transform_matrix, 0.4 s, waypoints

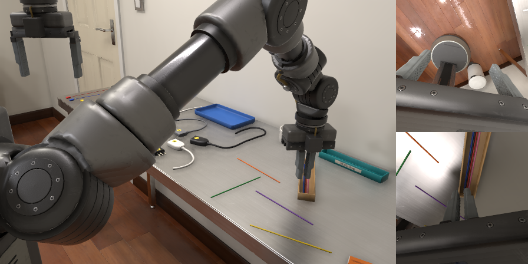R 508 -627 61, 0 0 -100, 18 -98 0, 9. L 454 -58 308, 0 0 -100, 0 -100 0, 110. Camera -246 -455 484, 91 10 -40, 11 -99 0
right matrix: 0.984 0.177 0.004 0.508 0.177 -0.984 0.002 -0.627 0.004 -0.001 -1.000 0.061; gripper: 0.009
left matrix: 1.000 0.000 -0.001 0.454 0.000 -1.000 0.000 -0.058 -0.001 0.000 -1.000 0.308; gripper: 0.110

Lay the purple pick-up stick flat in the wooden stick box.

right matrix: 0.762 0.648 -0.008 0.441 0.648 -0.762 0.007 -0.596 -0.002 -0.010 -1.000 0.054
left matrix: 1.000 0.000 0.000 0.454 0.000 -1.000 0.000 -0.059 0.000 0.000 -1.000 0.308
